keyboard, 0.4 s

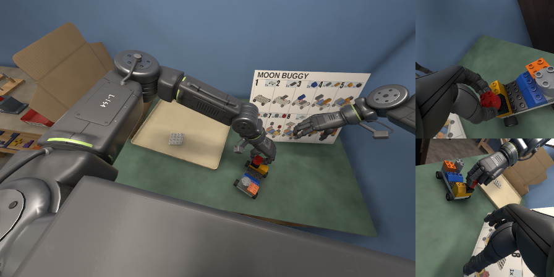R 375 439 270, 0 100 0, -99 0 12, 80, tips 13 -7 104, 18 85 106, 3 85 106, -11 86 102, -23 82 89. L 189 479 199, -1 100 -2, -94 -1 34, 24, tips 13 -19 104, 20 -56 105, 6 -56 105, -8 -35 47, -18 -35 43. Camera 577, 0 86 52, 100 0 0

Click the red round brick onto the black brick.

L> f4 x15
